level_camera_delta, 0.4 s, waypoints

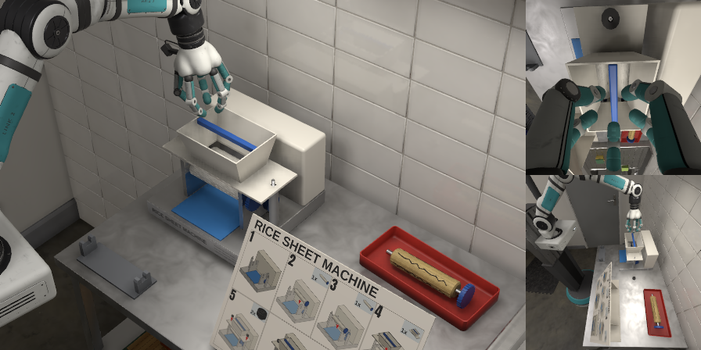R -150 1135 1589, 17 98 -13, 98 -19 -11, 43, tips 0 -29 146, 28 -9 146, 18 24 146, -17 24 147, -29 -9 146. Base. Camera 1438, -2 65 76, 100 3 0

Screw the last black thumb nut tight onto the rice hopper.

R583500428499433515501t500500500i500500500m501500500r501500500l500500500 B500500500
